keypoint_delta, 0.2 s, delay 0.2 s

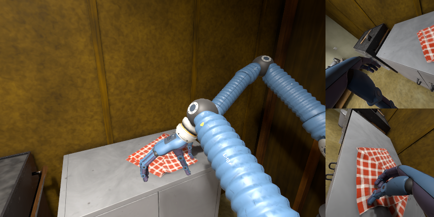R 118 529 760, 2 100 -1, -97 2 23, 39, tips 15 14 144, 23 68 142, 6 68 142, -10 69 138. L 10 388 461, 0 100 0, 100 0 3, 116, tips 15 27 139, 23 -111 142, 6 -111 142, -10 -112 137. Camera 1455, 0 33 94, 100 1 0

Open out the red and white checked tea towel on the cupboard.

R499476500505500498496500500t500499500i500500501m500500500r500500500 L500500501493500499508500500t500492502i500509500m500509500r500509500
